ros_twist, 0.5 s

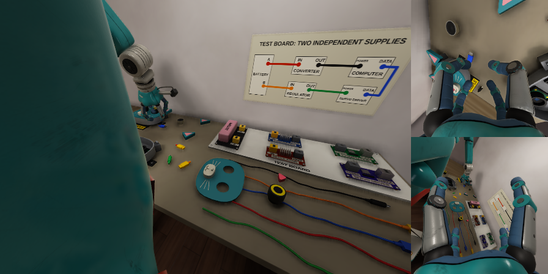R 288 -111 453, 2 98 -18, 99 -4 -11, 126, tips 0 -73 123, 72 0 123, 0 72 123, -72 0 123. L 231 636 93, 19 33 -93, 26 -93 -27, 45, tips 0 29 123, 29 0 123, 0 -29 123, -29 0 124. Base. Head 59 31. Camera 122 77 310, 44 73 -52, 86 -52 0

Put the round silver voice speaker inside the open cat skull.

right_twist: {linear: {x: 0.000, y: 0.000, z: 0.000}, angular: {x: 0.00, y: 0.00, z: 0.00}}
right_gripper: {position: 0.126}
right_thumb: {thumb_x: 0.000, thumb_y: 0.000, thumb_z: 0.000}
right_index: {index_x: 0.000, index_y: 0.000, index_z: 0.000}
right_middle: {middle_x: 0.000, middle_y: 0.000, middle_z: 0.000}
right_ring: {ring_x: 0.000, ring_y: 0.000, ring_z: 0.000}
left_twist: {linear: {x: 0.178, y: 0.086, z: -0.016}, angular: {x: -0.37, y: 0.33, z: -0.43}}
left_gripper: {position: 0.045}
left_thumb: {thumb_x: 0.000, thumb_y: 0.000, thumb_z: 0.000}
left_index: {index_x: 0.000, index_y: 0.000, index_z: 0.000}
left_middle: {middle_x: 0.000, middle_y: 0.000, middle_z: 0.000}
left_ring: {ring_x: 0.000, ring_y: 0.000, ring_z: 0.000}
cmd_vel: {linear: {x: 0.000, y: 0.000}, angular: {z: 0.000}}
head: {pan: 0.00, tilt: 0.00}
